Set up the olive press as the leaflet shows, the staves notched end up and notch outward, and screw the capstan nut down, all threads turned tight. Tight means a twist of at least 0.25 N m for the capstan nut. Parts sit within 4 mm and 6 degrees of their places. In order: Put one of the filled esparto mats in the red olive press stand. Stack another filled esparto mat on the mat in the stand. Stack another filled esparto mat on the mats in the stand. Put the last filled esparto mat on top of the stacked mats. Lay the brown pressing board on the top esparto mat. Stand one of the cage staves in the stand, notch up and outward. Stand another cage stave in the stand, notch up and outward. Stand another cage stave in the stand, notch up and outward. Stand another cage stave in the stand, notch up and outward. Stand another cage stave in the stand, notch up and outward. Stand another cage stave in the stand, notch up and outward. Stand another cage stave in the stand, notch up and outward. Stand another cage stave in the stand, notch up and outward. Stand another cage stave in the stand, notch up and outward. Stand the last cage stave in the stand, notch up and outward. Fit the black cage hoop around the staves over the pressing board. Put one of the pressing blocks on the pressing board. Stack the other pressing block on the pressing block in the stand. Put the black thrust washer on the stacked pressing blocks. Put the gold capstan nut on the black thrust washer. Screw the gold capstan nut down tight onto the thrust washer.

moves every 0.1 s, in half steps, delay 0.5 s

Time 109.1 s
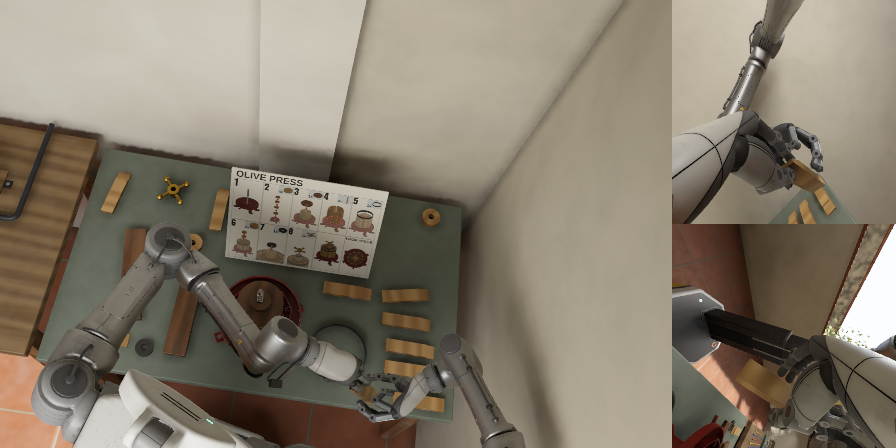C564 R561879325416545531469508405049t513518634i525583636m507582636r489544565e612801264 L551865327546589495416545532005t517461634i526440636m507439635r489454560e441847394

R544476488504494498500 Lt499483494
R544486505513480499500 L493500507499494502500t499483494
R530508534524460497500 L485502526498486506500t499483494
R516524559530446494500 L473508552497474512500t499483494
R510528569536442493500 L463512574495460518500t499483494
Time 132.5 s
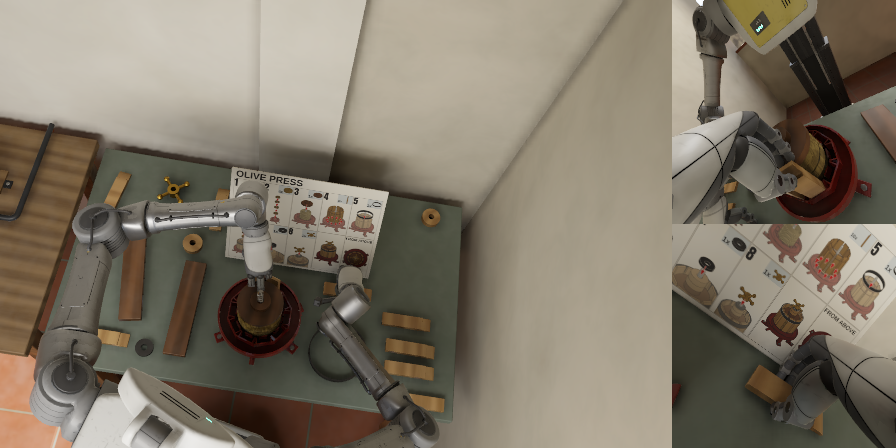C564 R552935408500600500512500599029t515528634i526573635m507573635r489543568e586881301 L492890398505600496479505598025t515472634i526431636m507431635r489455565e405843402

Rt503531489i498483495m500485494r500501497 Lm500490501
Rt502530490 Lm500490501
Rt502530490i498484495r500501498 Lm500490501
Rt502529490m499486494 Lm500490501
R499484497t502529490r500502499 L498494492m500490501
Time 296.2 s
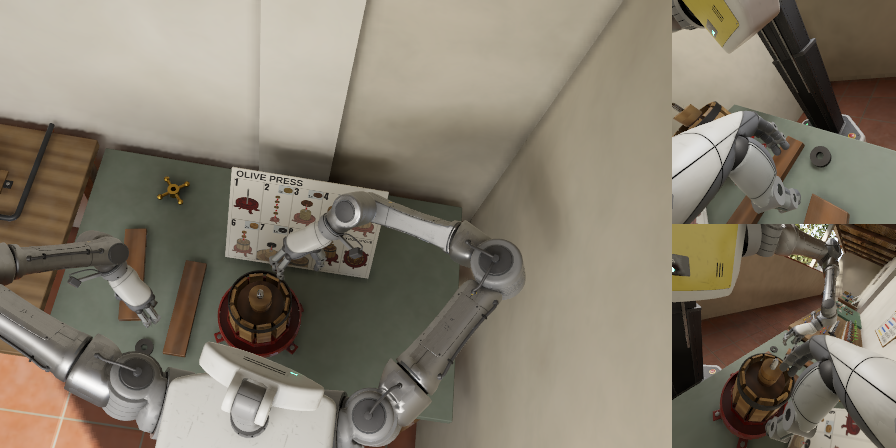C564 R523861395499597476401496487072t511507634i526594635m507595635r489543571e617793368 L418914373501600496429503570059t512487634i526412635m507411635r489457572e354804357

R601536550474514495500
R598534548476514496500e485538523
R580530539481512497500e482534524
R558522529486508496500e482526519
R532514514492504497500 L499500497
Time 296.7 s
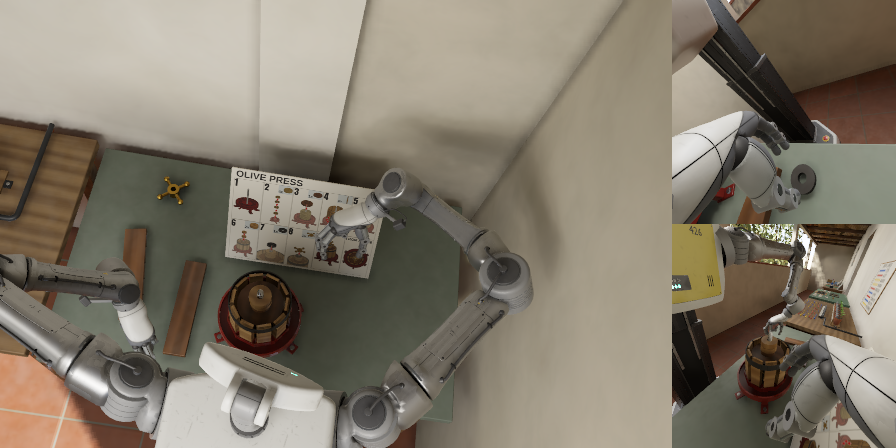C564 R549867409495588453400496503072t511507634i526594635m507595635r489543571e622802366 L419923362500600500449500586059t512487634i526412635m507411635r489457572e355810361

hold
R501500498
hold
L501502498
L501518498
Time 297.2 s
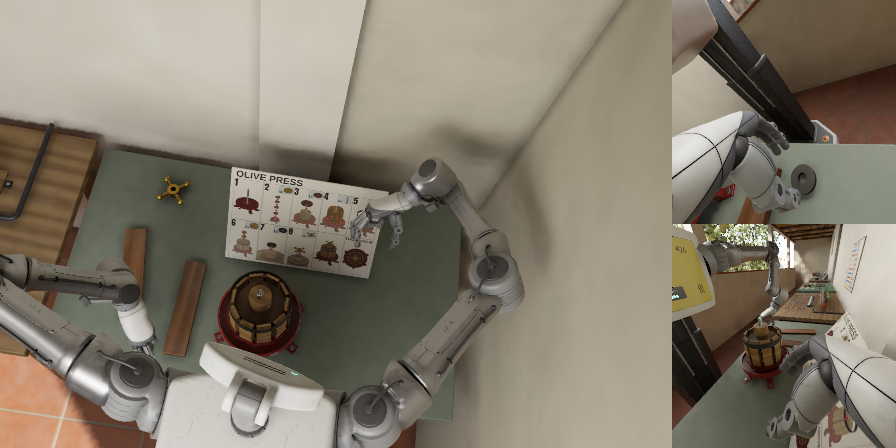C564 R567873418491580440401499513072t511507634i526594635m507595635r489543571e619809369 L420922362500600500449500586059t512487634i526412635m507411635r489457572e355810360

L501534498
L501546498
L499550497e514530526
L499538497
L501520498
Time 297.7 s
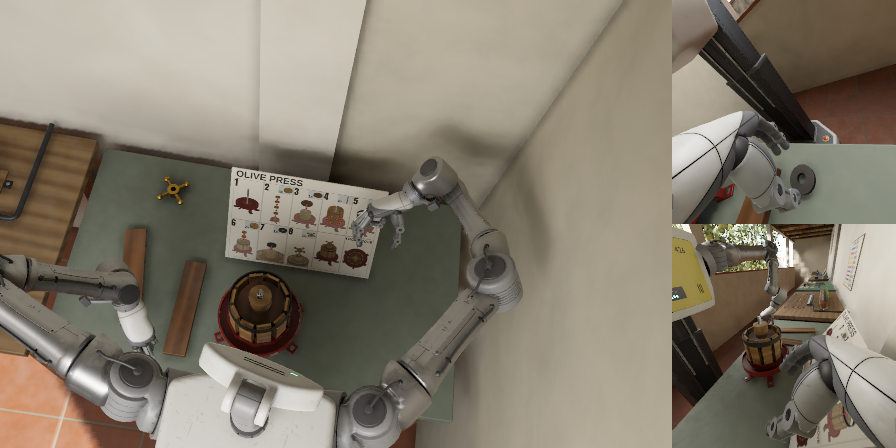C564 R567873418492580440401499513072t511507634i526594635m507595635r489543571e619809370 L419924362500600500449500586059t512487634i526412635m507411635r489457572e355811361

L501506498
hold
hold
Lt501496500i500504500m500503500
Lt501495500i500505500m500505500
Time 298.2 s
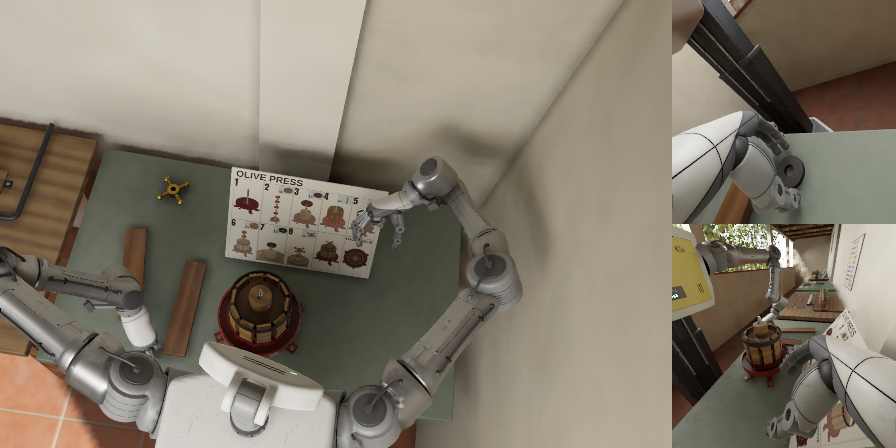C564 R567873418492580440401500513072t511507634i526594635m507595635r489543571e619809370 L419935362500600499449500586059t512487634i526412635m507411635r489457572e358818366

Li500505500m500505500
Lt501496500i500505500m500505500
Lt501496500i500505500m500505500
Li500505500m500505500
Lt500497500i500505500m500505500
Lt500497500i500504500m500505500
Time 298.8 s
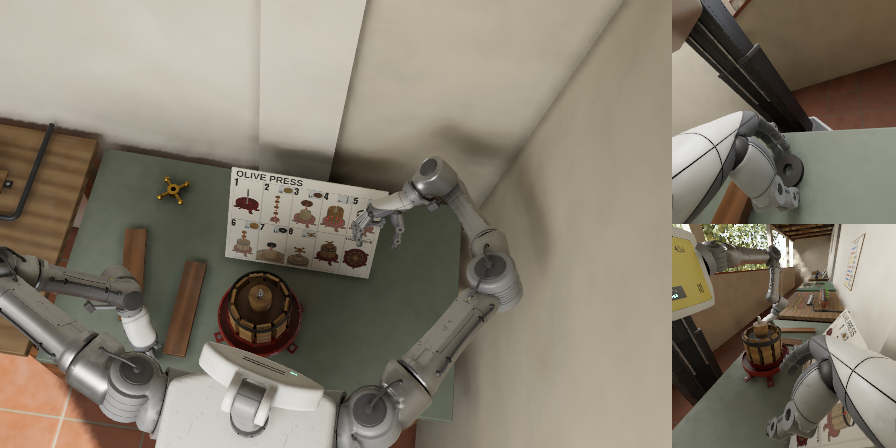C564 R567873418492580440401500513072t511507634i526594635m507595635r489543571e619809370 L419935362500600500449500586052t513483634i526416635m507415635r489457572e358818366

Lt501497500i500504500m500501500
Lt500501500i500505500m500499500
Lt500495500i500502500m500503499r500500499
Lt500493499i499502499m500505498r500500498
Lt501491499i499502499m500505499r500500497
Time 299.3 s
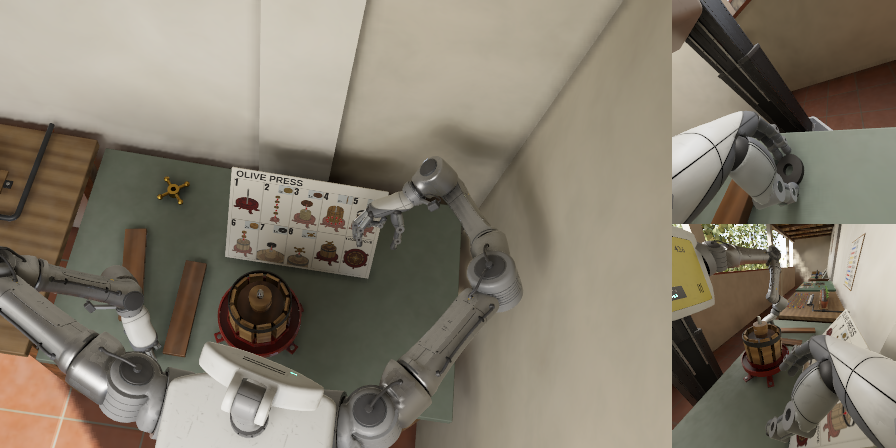C564 R567873418492580440401500513072t511507634i526594635m507595635r489543571e619809370 L420935362500600500449500586040t514479634i526424635m507422636r489457572e358818366

Lt501492499i499504499r500500497
Lt500493499
Lt500493499r500499498
Lt500494499
Lt500494499i500502500m500503499
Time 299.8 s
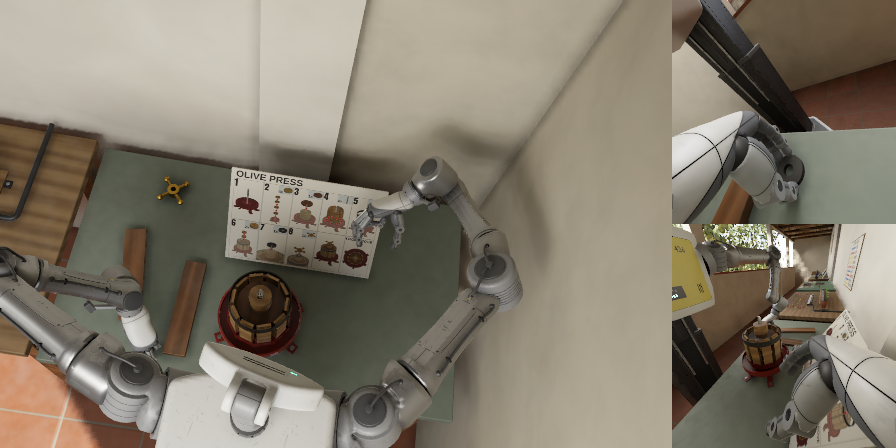C564 R568873418492580440401500513072t511507634i526594635m507595635r489543571e619809370 L420935362500600500449500586037t514478634i525425635m507424635r489457570e358818366

Lt500495499
Lt500495499
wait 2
Lt500496500i500503500m500504500
hold
L498502499
L498502499
Lt500497499
Lt500496499i500503499m500505498
Lt500495499
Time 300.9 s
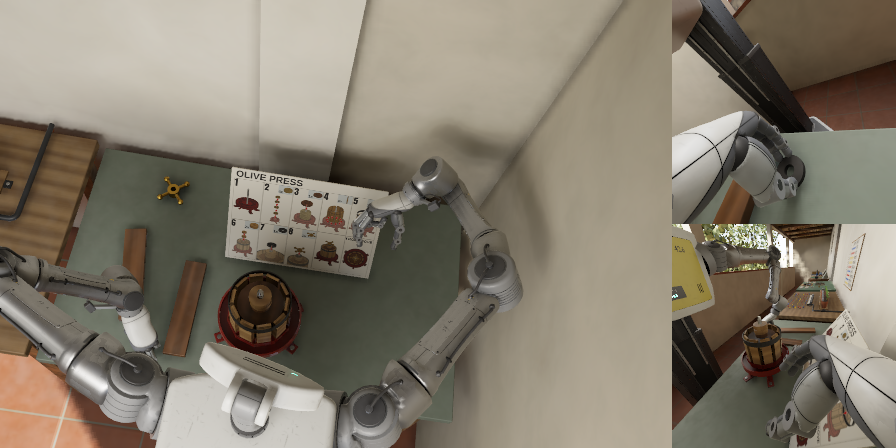C564 R568873418492580440401499513072t511507634i526594635m507595635r489543571e619809370 L420934362500600500449500586029t515472633i526428635m507425636r489456567e358817366

Lt500493499i499503499m500506498r500500499
Lt500492499i499503499
Lt500491498i499504499m500507498
Lt500490498r500500499
Lt500489497i500504499m500508497
L498500499t500488497r500499499
L499482497t501487497i499505499m500509497r500499499
L499456497t501485496r500499498
L504426498500502500500t501485496i499506499m499509497
L510408499498506503500t501484495i499506498
L532410507486520514500t501483495i499507498e533462544
L557422516475534524500t501482494i499508497m500509496r500500499
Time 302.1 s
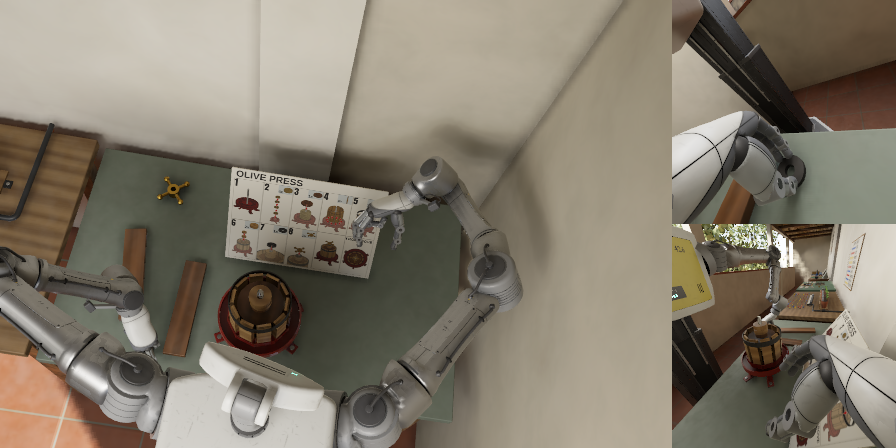C564 R567873418492580440401500513072t511507634i526594635m507595635r489543571e619809370 L419933362500600500449500586026t515471633i525430634m507427635r489455565e357816365

L573430524471540529500t501482494m500510496
L578432523471538529500t501481494i499510497
R501498496 L579430519476530525500t501479493m500510496r500500499
L581428515482522519500t501478493m500511496e616482582
L579428514491510513500t502477493i498511497r500499499e597472557
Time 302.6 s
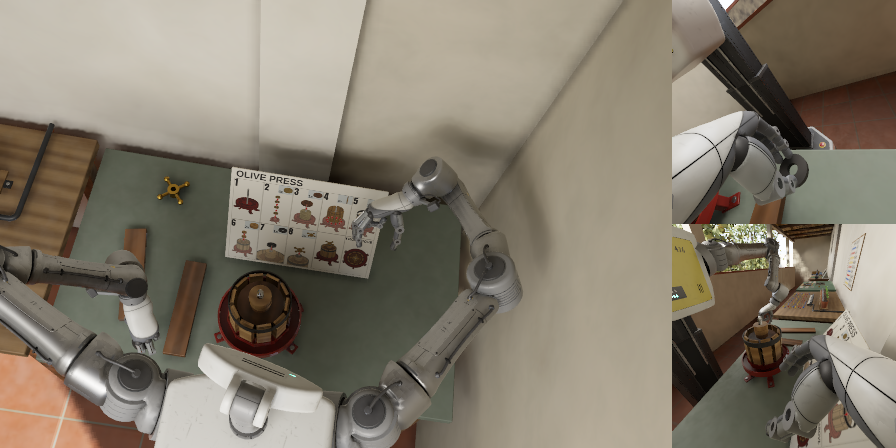C564 R567873418492580441401500513072t511507634i526594635m507595635r489543571e619809370 L425912363491599492461504592025t515470633i525429635m506428635r489454563e362806371

L578428516497498508500t502477492r499499499e571468535
L574428518504486501500t502477492e543460514
L572428519511476495500t502477492r500500499e520454499
L567430515515466488500t502477492i498512496e494452484
L563432513519458482500t502477492
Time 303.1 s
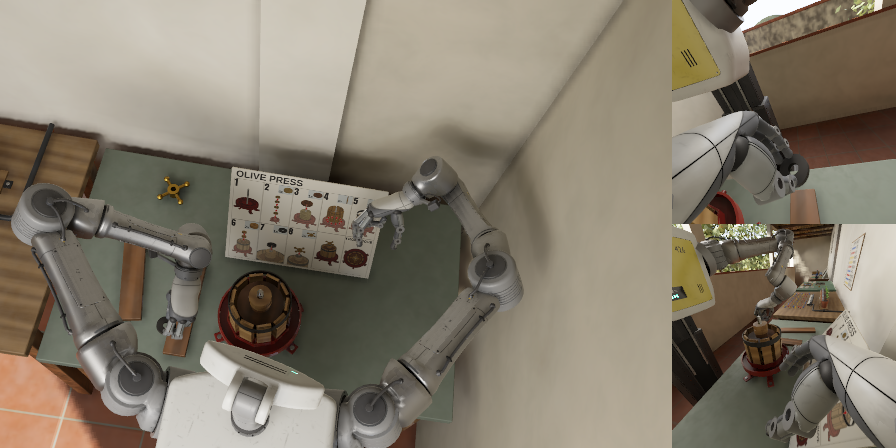C564 R568873418492580440401499513072t511507634i526594635m507595635r489543571e619809369 L445893369468593480482515597024t515470633i526429635m506429635r489454562e390802394

L557436511524452478500t502477492
L555442510527450474500t502477492
L560452511525454476500t502477492e471462464
L569464515520462480500t502477492e498468484
L583482519512476486500t502477492e538480515
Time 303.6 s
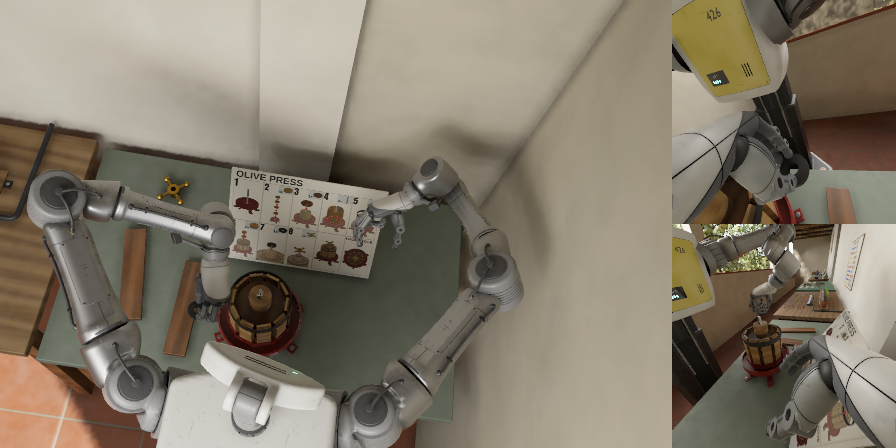C564 R568873418492580440401499513072t511507634i526594635m507595635r489543571e619809369 L464874374478596483460507591024t515469633i526429635m506428635r489454560e393789393

L591496522506488492500t502477492
L579504519502494497500t502477492
L559504513t502477492
L528500504t502477492
L508498498t502477492
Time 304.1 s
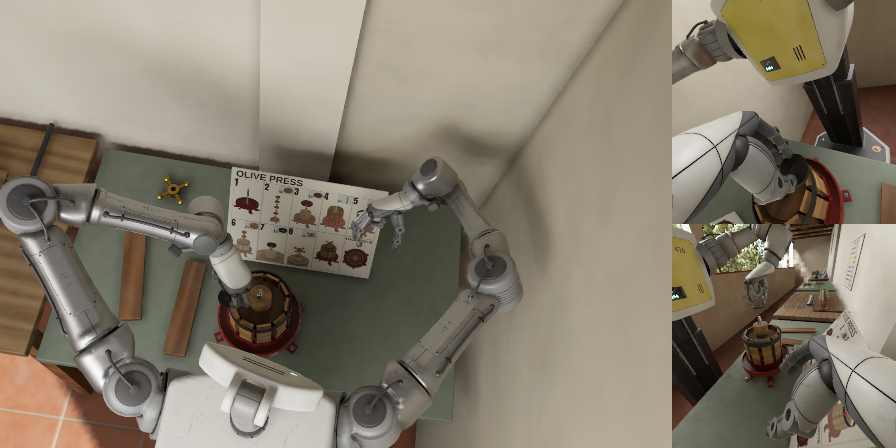C564 R567873418492580440401500513072t511507634i526594635m507595635r489543571e619809370 L483864378498600499431500572024t515469633i526429635m506429635r489454560e391779387

Lt502477492
Lt502477492
L498500499t502477492
Lt502477492
L496500499t502477492
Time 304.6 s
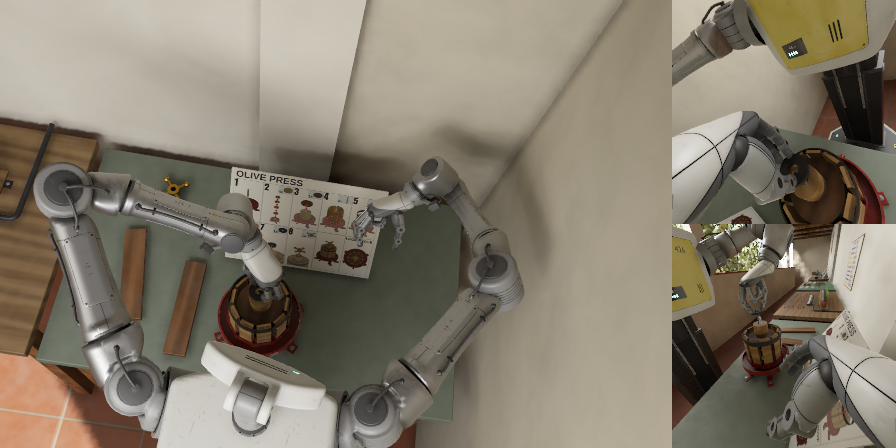C564 R568873418492580440401499513072t511507634i526594635m507595635r489543571e619809369 L496865382499600499429500570024t515469633i526429635m506429635r489454560e401779393

Lt502477492
Lt502477492
Lt502477492
Lt502477492
Lt502477492
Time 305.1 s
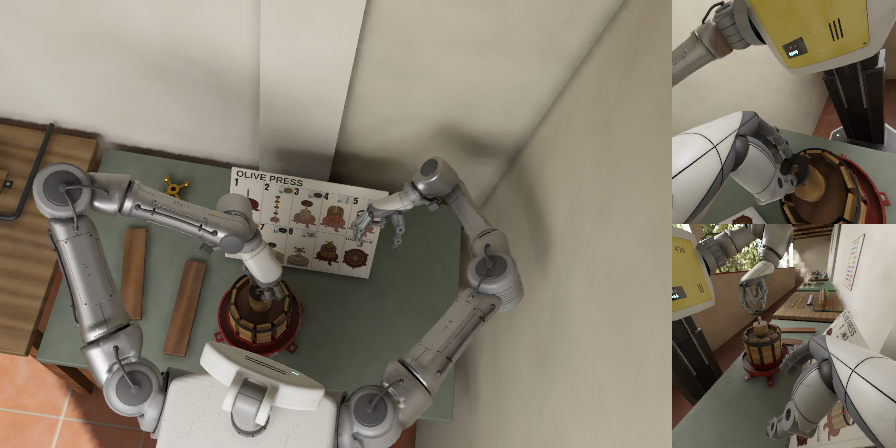C564 R568873418492580440401499513072t511507634i526594635m507595635r489543571e619809370 L496865382500600499429500570024t515469633i526429635m506429635r489454560e401780393

L500502500t502477492
L503506502502500501500t502477492
L505512503t502477492e518504509
L504520501t502477492e515508510
L501528498t502477492e514516512
L498536499t502477492
L497532498t502477492
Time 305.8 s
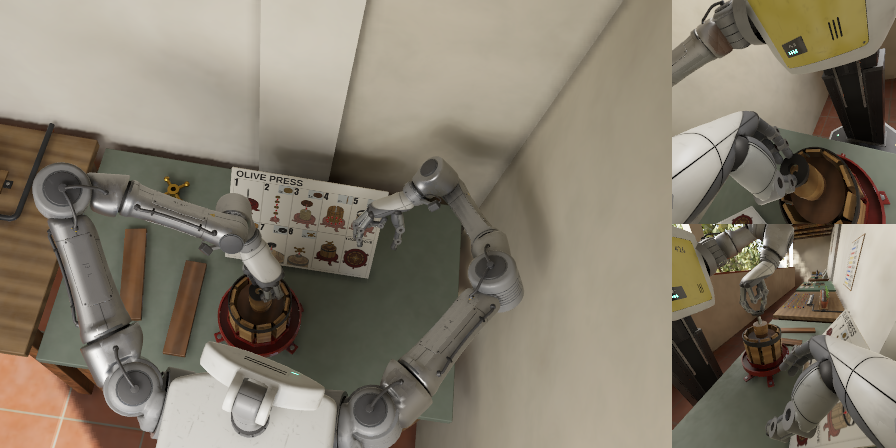C564 R568873418492580440401499513072t511507634i526594635m507595635r489543571e619809370 L496866383499600500429499570024t515469633i526429635m506429635r489454560e402780393

L497524498t502477492
L498512496t502477492
Lt502477492
Lt502477492
Lt502477492
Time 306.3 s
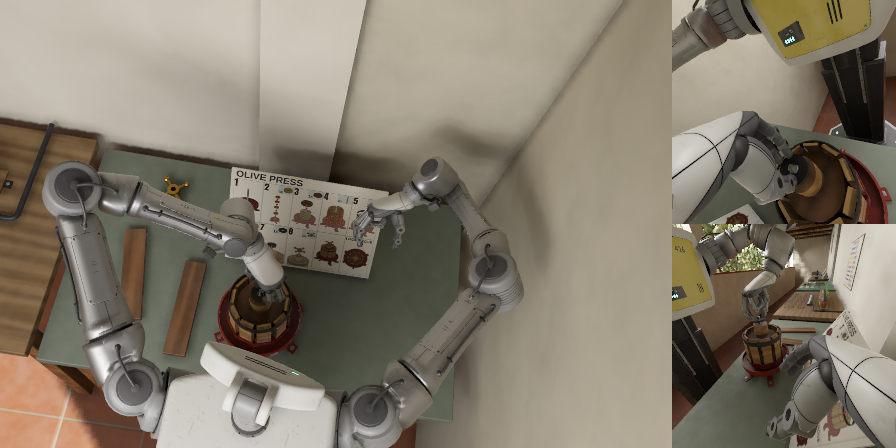C564 R568873418492580440401499513072t511507634i526594635m507595635r489543571e619809370 L497874383499600500429499570024t515469633i526429635m506429635r489454560e405783396

Lt502477492
Lt501480493i498509497m501508496r500500501
Lt499495498i499498499m501498499r500502504
Lt498511501i500486501m501487501r500500507
Lt497518501i500483501m500484501r500502509
Lt497520501i501483501m500485501r500502507
Lt498510500i500493500r500502504
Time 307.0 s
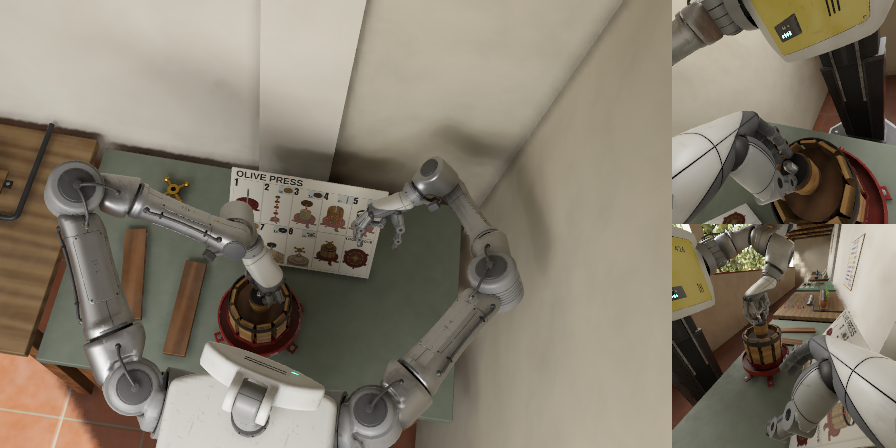C564 R568873418492580440401499513072t511507634i526594635m507595635r489543571e619809370 L497875383499600500429499570024t515470633i526429635m506429635r489454560e405784396

hold
Li500501500
hold
hold
hold
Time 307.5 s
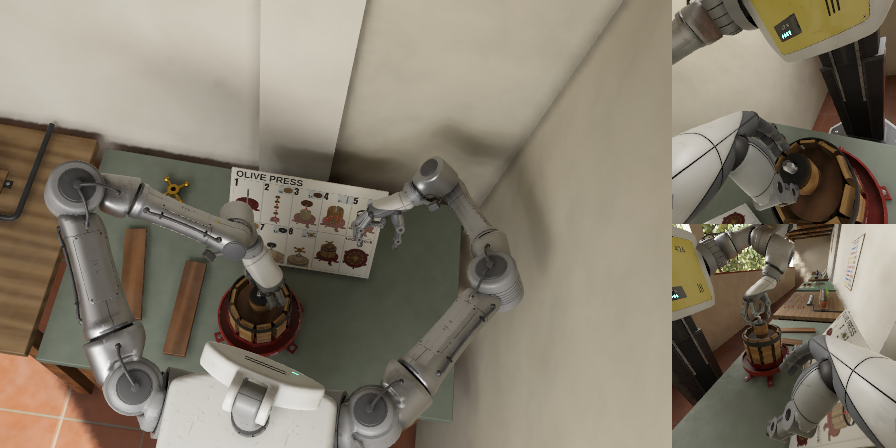C564 R568873418492580440401499513072t511507634i526594635m507595635r489543571e619809370 L497876383499600500429499570058t513486634i526411636m507412635r489457571e405784396

hold
L498486499
L498466499
L485452504500492500500e477476480
L458450516500478500500
L432460530500464500500
L412474542500452500500e404484434
L405488550500446500500e410486429
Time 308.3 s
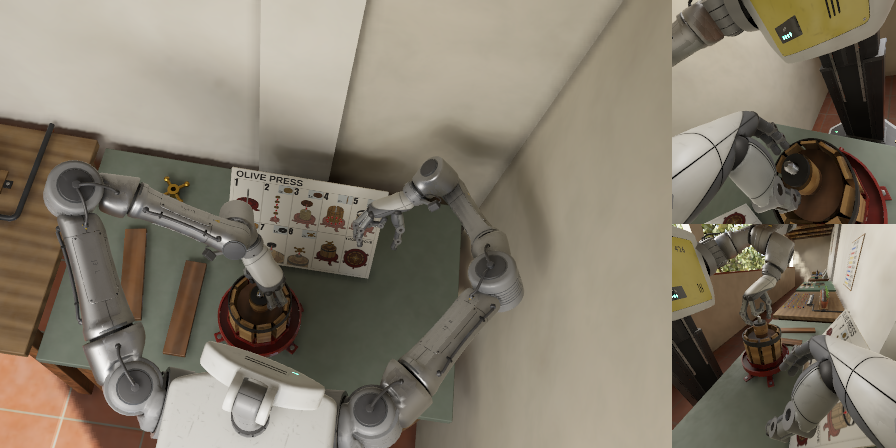C564 R568873418492580440401499513072t511507634i526594635m507595635r489543571e619809370 L497871383499600500428499570060t512487634i526411636m507411635r489457571e404783396

L407496554502444501500e419492430
L411504558501444503500e432500436
L416510565501444503500e445502445
L421518568502444501500e459504456
L425526573502444501500e472504470
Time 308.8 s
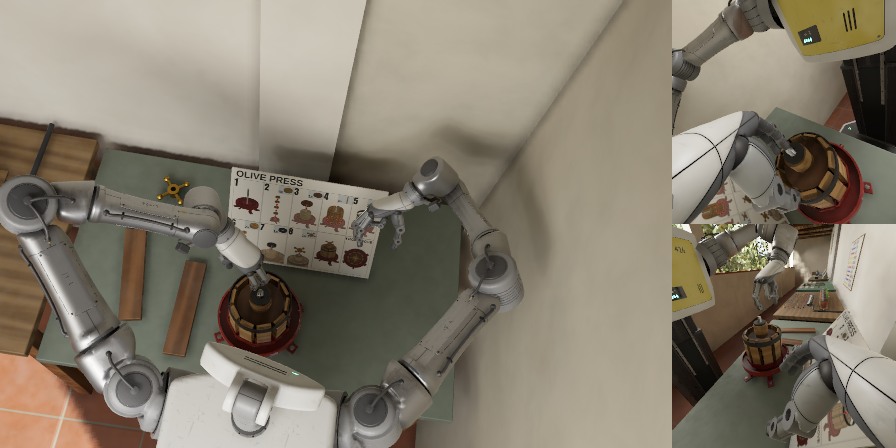C564 R567873418492580440401499513072t511507634i526594635m507595635r489543571e619809369 L479864392500600500409500541060t512487634i526411636m507411635r489457571e383776380

L430532576502446501500e486504486
L438536579502446501500e494506498
L444542581503448502500e494524508
L449548581503452502500e491548518
L452552583504452501500e493552524
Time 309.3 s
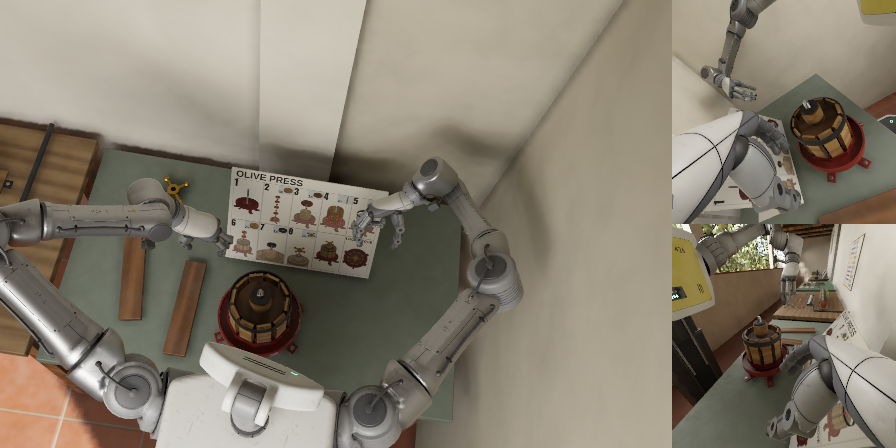C564 R568873418492580440401499513072t511507634i526594635m507595635r489543571e619809370 L455868412500600499401500485060t512487634i526411636m507411635r489457571e368777365

L456554584504454501500e501554532
L464556584503456499500
L468558584503456499500
L471562584504458501500
L475564584504460501500
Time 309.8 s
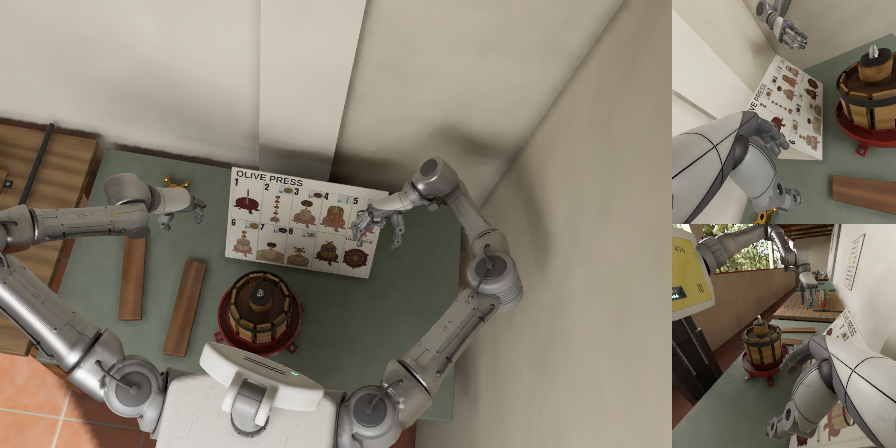C564 R568873418492580440401500513072t511507634i526594635m507595635r489543571e619809370 L442879432500600499416499445060t512487634i526411636m507411635r489457571e365784366

L478566584504462501500
L481566583504462501500
L482568584503462499500
L484568583503462499500e549578549
L487568570504468501500
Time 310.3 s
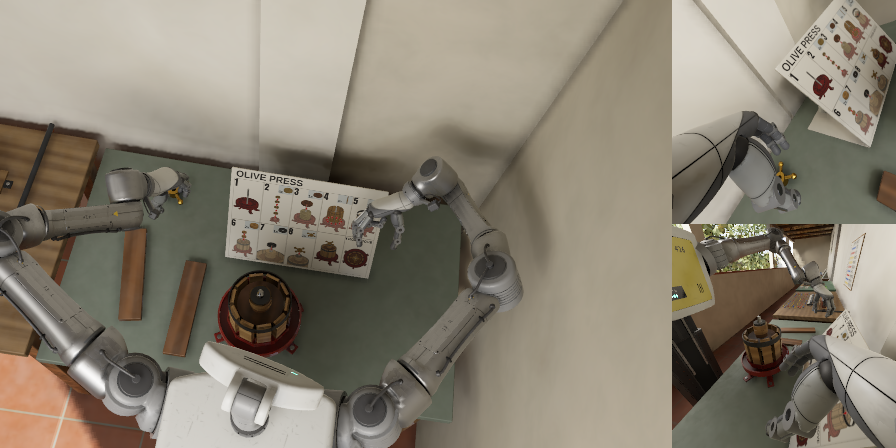C564 R567873418492580440401500513072t511507634i526594635m507595635r489543571e619809369 L432896455500600498444499417060t512487634i526411636m507411635r489457571e367801376

L493570550504478501500
L497556527503488502500
L502526508503494502500m500501500
L504506501
hold
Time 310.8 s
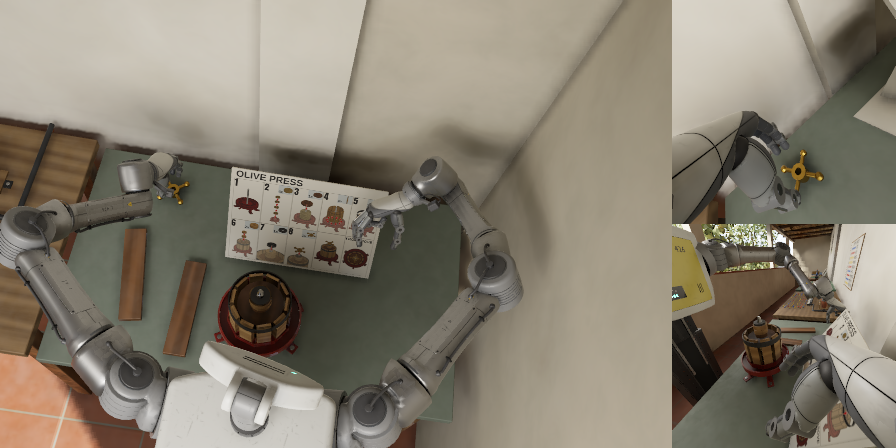C564 R567873418492580440401500513072t511507634i526594635m507595635r489543571e619808369 L427913477501600499474499403060t512487634i526411636m507411635r489457571e377820387

hold
hold
hold
L502496497
hold
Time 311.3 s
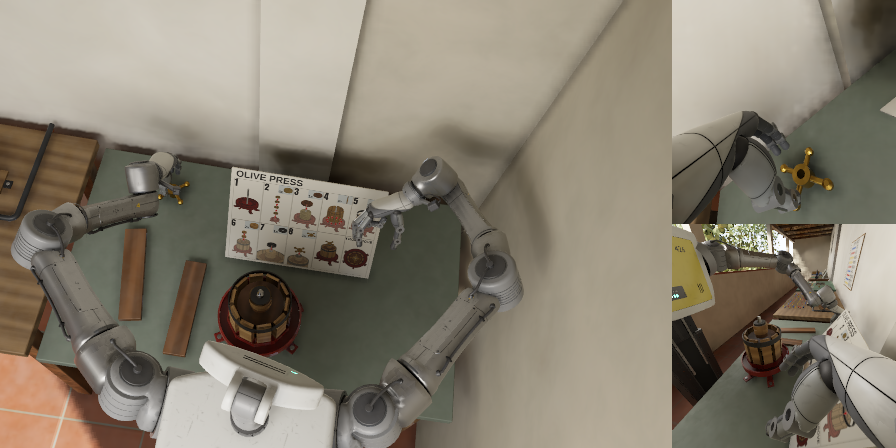C564 R567873418492580440401500513072t511507634i526594635m507595635r489543571e619808369 L426921480500600500480500402060t512487634i526411636m507411635r489457571e380828388

L502496497
hold
hold
L501520498t500498500i500501500m500502500
L499540497m500501500
L499556497t501490499i500504499m500504499r500500499
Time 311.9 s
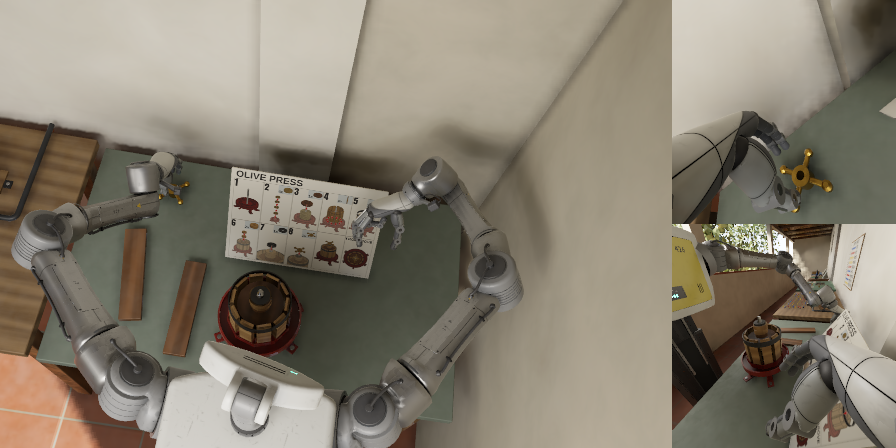C564 R567873418492580440401500513072t511507634i526594635m507595635r489543571e619809369 L426921480500600500480500402060t512487634i526411636m507411635r489457571e380828388

L501556498t500498500i500502500m500502500r500500501
L501542496t500494500i500503500m500504500r500500499
L501522496t499503500i500500501m500500501r500500501
L499508497m500499500
Li500499500
hold
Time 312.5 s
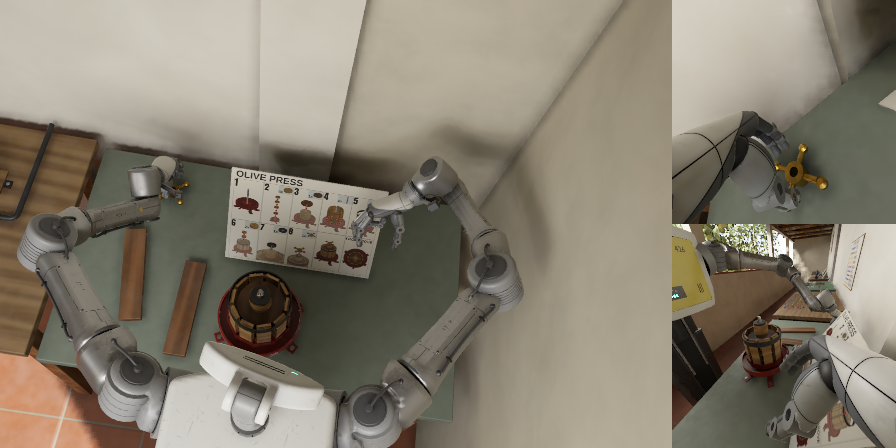C564 R568873418492580440401500513072t511507634i526594635m507595635r489543571e619809369 L426930480500600500480500402052t513482634i526414635m507414635r489457571e382836389

hold
hold
hold
hold
L501496496
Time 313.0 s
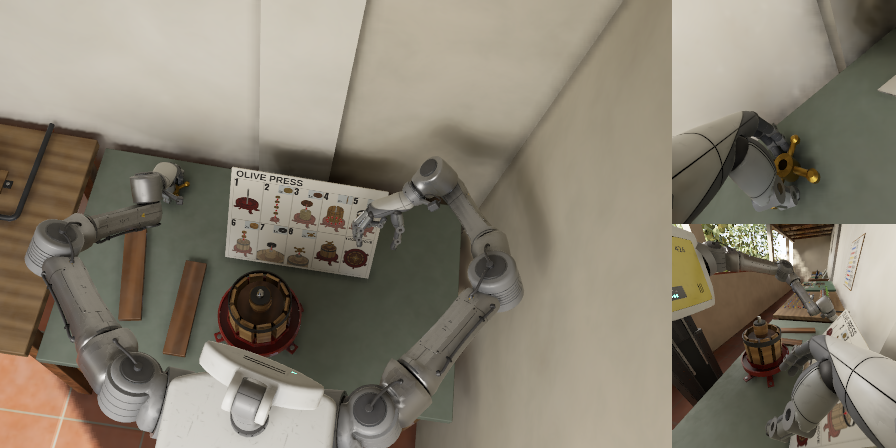C564 R567873418492580440401500513072t511507634i526594635m507595635r489543571e619809369 L426935480500600500480500402054t513484634i526414636m507414635r489457572e383839389

hold
L499498497
hold
L499498497
Lt501496500i500504499m500503500
Lt501495500i500505499m500505500
Li500505500
Lt501496500i500504500m500505500
Li500504500m500505500
Lt500497500i500504500m500505500
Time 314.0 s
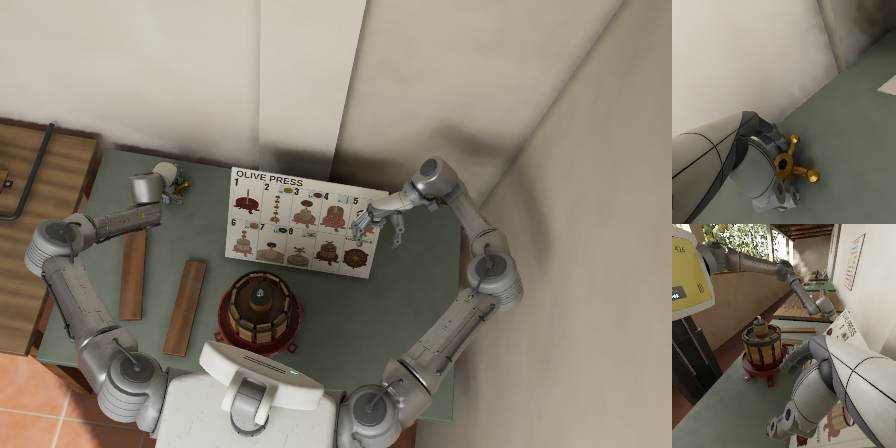C564 R568873418492580440401500513072t511507634i526594635m507595635r489543571e619809369 L426935480500600500480500402053t513484634i526415635m507415635r489457572e383839389

Lt500497500i500504500m500505500
Lt500497500i500504500m500505500
Lt500497500i500504500m500499500
Lt500497501i500504501m500498500
Lt500497501i500499501
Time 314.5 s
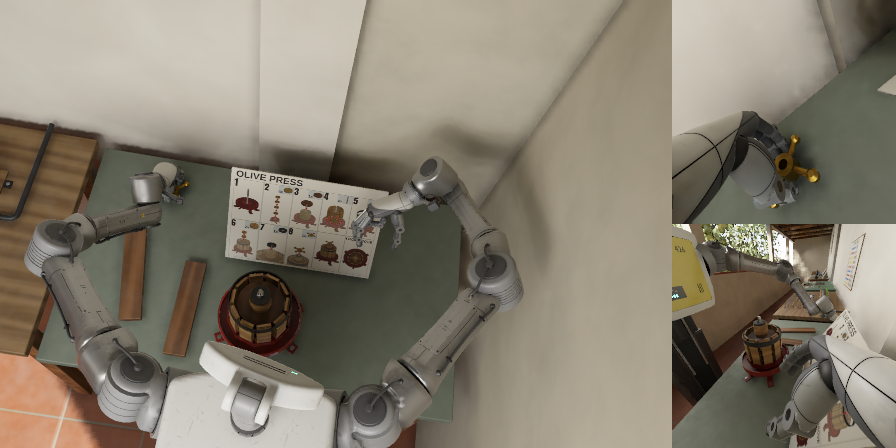C564 R568873418492580440401500513072t511507634i526594635m507595635r489543571e619809369 L426935480500600500480500402039t514478634i526422635m507423635r489457572e383839389

Lt501496500i500498500
Lt500497499i500503499m500502499r500500499
Lt500493498i499507499m500505499r500500497
Lt500493498
Lt500491498r500500497
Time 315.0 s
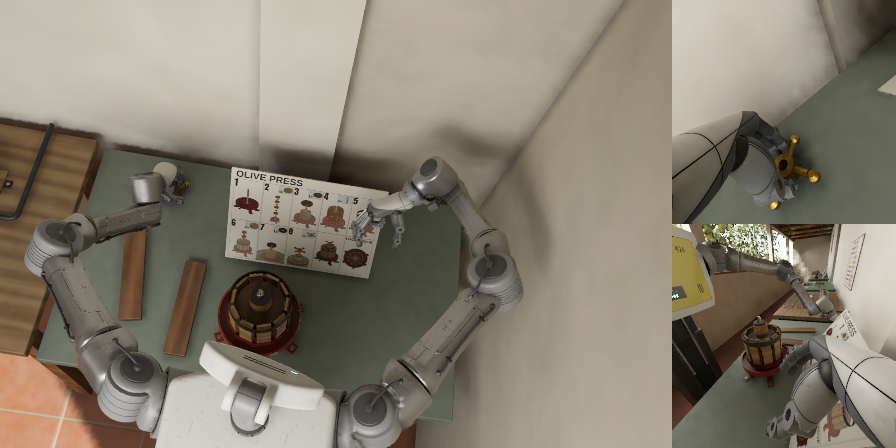C564 R567873418492580440401500513072t511507634i526594635m507595635r489543571e619809369 L426935480500600500480500402033t515474635i526426636m507423635r489457572e383839389

Lt501489498i500504499m500504499r500500497
Lt501489497i500505498r500500497
Lt501488497i500506498m500505498r500500497
Lt501488497m500506498r500499497
L501484498t500489498i499507499r500499497e508488510
L499462497t500489498m499505499r500499497e500468507
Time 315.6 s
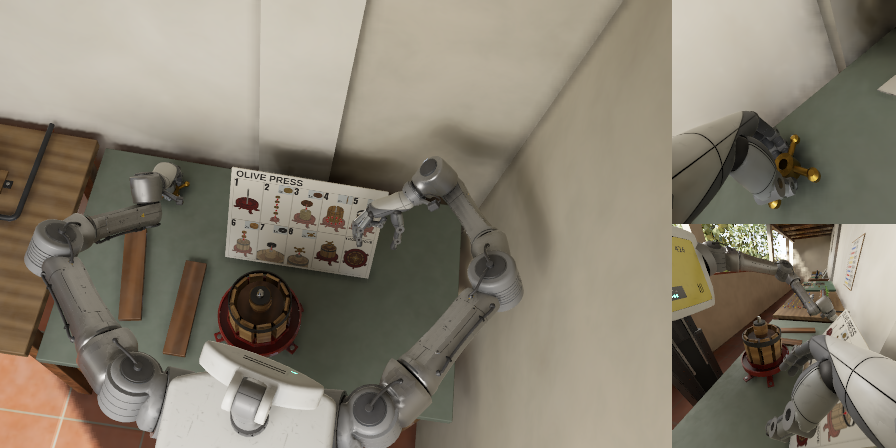C564 R567873418492580440401500513072t511507634i526594635m507595635r489543571e619809369 L426935480500600500480500402029t515472634i525428636m507426635r489457568e383839389

L501434496501502498500t500488497i499508498r500499497e491448503
L502406494t500488497
L512402479502514494500t501486497i499509498r500499499
L527416456506534484500t501485496i499510498m500504499r500498499
L538434436510548478500t501484495i499510497
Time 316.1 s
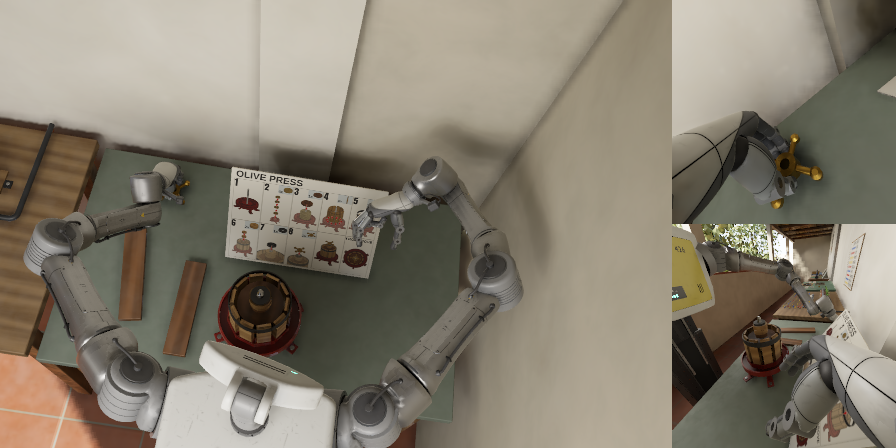C564 R567873418492580440401500513072t511507634i526594635m507595635r489543571e619809369 L426932480500600500480500402026t515471634i525428636m507428634r489456563e382836389

L543444425513556473500t501485496i499511497m500505498
L546450420513560473500t500485496
L550450418512560474500t500485496
L554448418513558480500t500484495
L555448417515556484500t500484495
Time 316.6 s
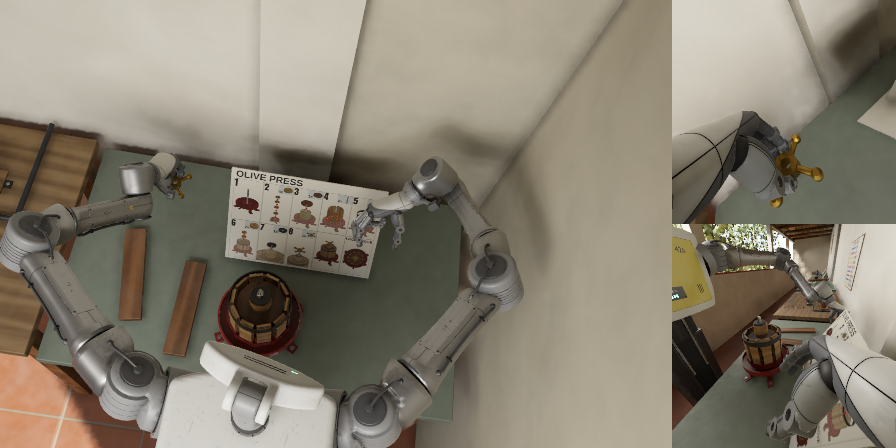C564 R568873418492580440401499513072t511507634i526594635m507595635r489543571e619809369 L432911473510599504460508409025t515470634i526428636m507428635r489453560e372821382

L555448417515554488500t500484495
L555448417514552493500t500484496m500504499
L556446415514548497500t500484496
L558446416513546502500t500484496
L560444417512544508500t500484495
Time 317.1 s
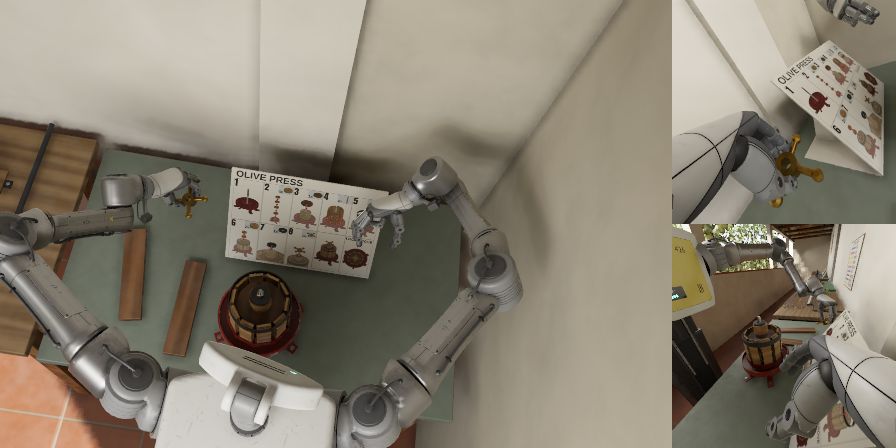C564 R568873418492580440401499513072t511507634i526594635m507595635r489543571e619809369 L446897452531595507423530444025t515470634i526428636m507429635r489453560e368808377

L560444417509542511500t500484495
L560444417508540517500t500484495e542434516
L561444418506538521500t500484496e548434518
L562444417502536526500t500484496e562428522
L562444417500534529500t500484496e578418523
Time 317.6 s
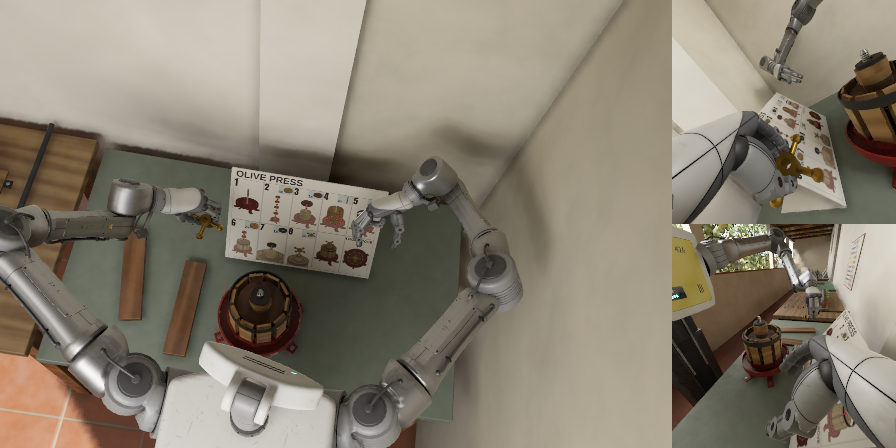C564 R567873418492580440401500513072t511507634i526594635m507595635r489543571e619809370 L461884431534594506407535485025t515470634i526429636m507429635r489453560e370795376

L562448417499530531500t500484495e585422523
L562458417498524528500t500484495e584436522
L562472414498518521500t500484495e578452520
L561486411499510512500t500485496
L554496418499504504500t500485496
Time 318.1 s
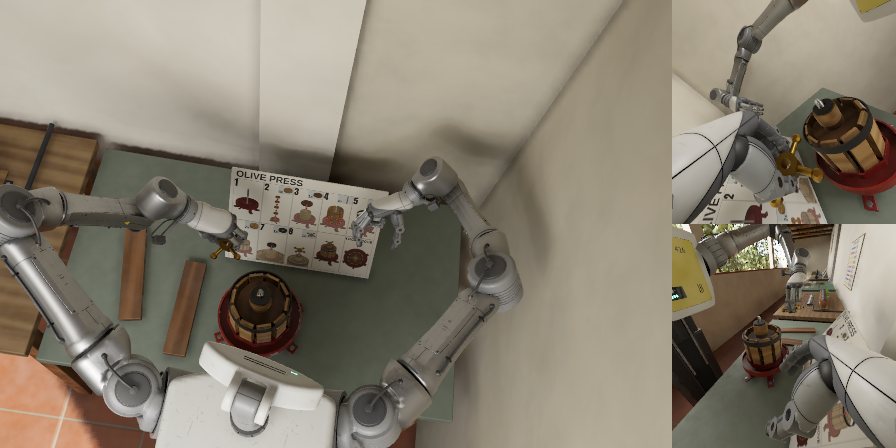C564 R567873418492580440401500513072t511507634i526594635m507595635r489543571e619809370 L476870409516599502403515519025t515470634i526428636m507429635r489453560e382776379

L540500436t500485496
L525502459t500485496
L509500482t500485496
Lt500485496
L497496498t500485496
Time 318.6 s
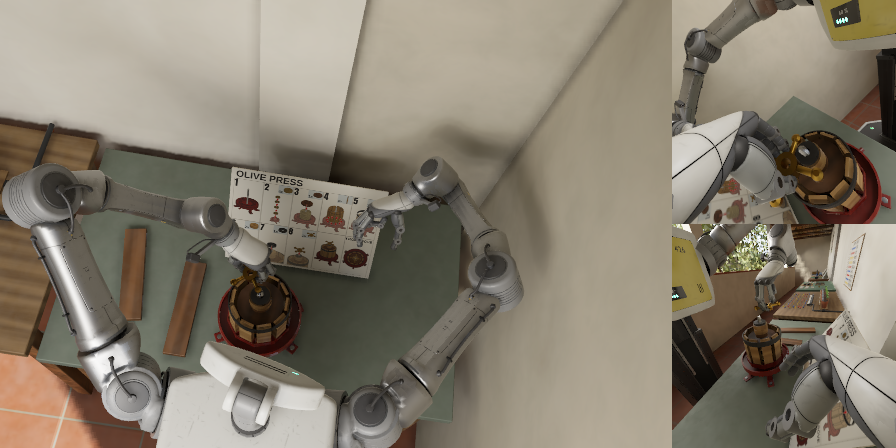C564 R568873418492580440401499513072t511507634i526594635m507595635r489543571e619809370 L492865387500600501405499532025t515470634i526428636m507429635r489453560e402763383

Lt500485496
L498500499498500499500t500485496
L499508502497500498500t500485496
L499512504497500498500t500485496
L499514502t500485496
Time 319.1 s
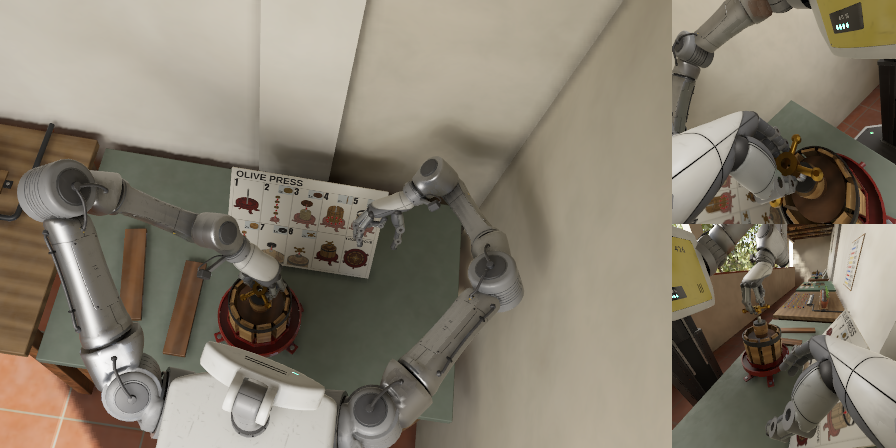C564 R568873418492580440401499513072t511507634i526594635m507595635r489543571e619809370 L496865382500600501405500532025t515470634i526428636m507429635r489453560e405762385

L498514499500502500500t500485496
L498512496500506500500t500485496
L499506497500518500500t500485496
L499502497500536500500t500485496
L501502498500548500500t500485496
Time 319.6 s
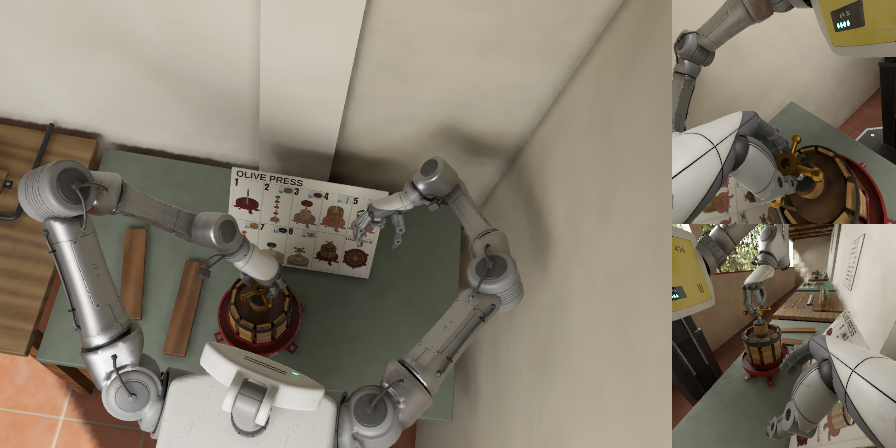C564 R568873418492580440401499513072t511507634i526594635m507595635r489543571e619809370 L496868383501600499405502532025t515470634i526428636m507429635r489453560e404766387

L501500498500552500500t500485496
L501500496500548500500t500485496
L501498496500536500500t500485496
L499498497500522500500t500485496
Lt500485496
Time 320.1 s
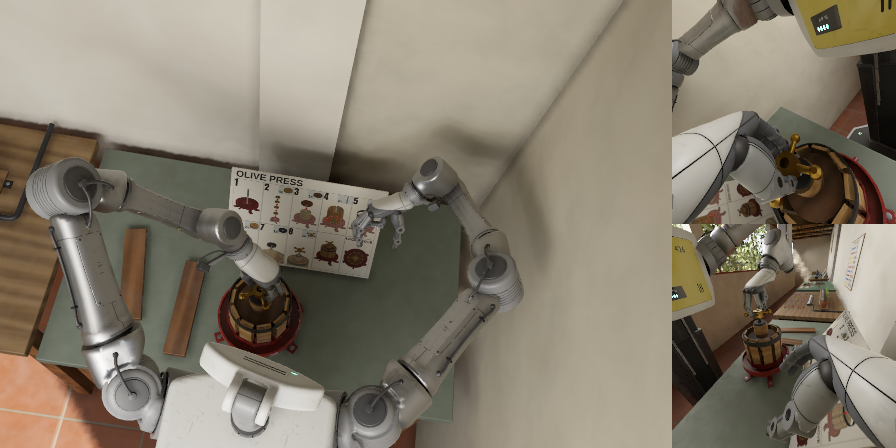C564 R568873418492580440401499513072t511507634i526594635m507595635r489543571e619809370 L496870383501600498415501553025t515470634i526429636m507429635r489453560e407769390

Lt500485496
Lt500485496
Lt500485496
L496502495t500492498i499505499m500502499
L493502493t500499500i500501500m500501500
